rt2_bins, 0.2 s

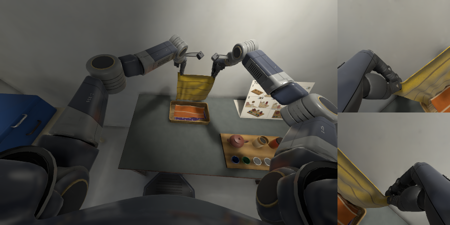R 690 -244 352, 0 0 -100, 98 18 0, 0, tips 13 42 125, 23 50 126, 3 48 126, -10 43 56, -22 42 51. L 705 -46 351, 0 0 -100, -98 20 0, 0, tips 17 -43 125, 22 -51 126, 8 -49 126, -10 -43 56, -22 -41 51. Base. Head 3 56. Camera 104 3 795, 56 3 -83, 5 -100 0

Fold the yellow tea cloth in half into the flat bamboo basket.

0 128 128 114 128 128 128 255 128 128 128 128 128 128 128 128 128 128 128 128 128 128 128 128 129 114 128 128 128 255 128 128 128 128 128 128 128 128 128 128 128 128 128 128 128 128 128 128 128 128
